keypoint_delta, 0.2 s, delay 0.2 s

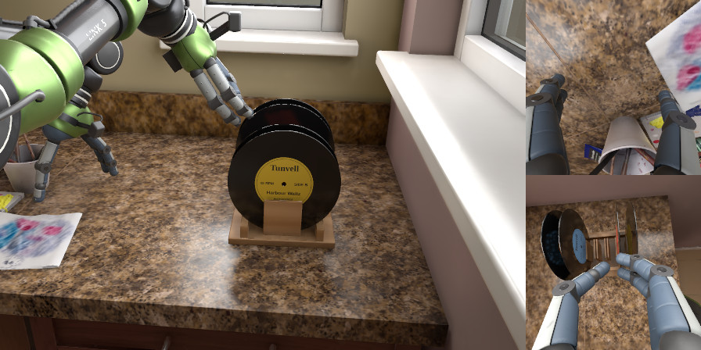R -30 250 758, 58 82 -2, -4 1 -100, 9, tips 0 -14 145, 12 13 146, -12 12 146. L -333 420 851, 0 100 0, -61 0 -79, 126, tips 0 75 145, 12 -74 147, -12 -74 147. Camera 454, 1 43 90, 100 -2 0

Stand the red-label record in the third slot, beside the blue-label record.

R502505490501501503500500494t500500500i500500500m500500500 L500500501500501500500501500
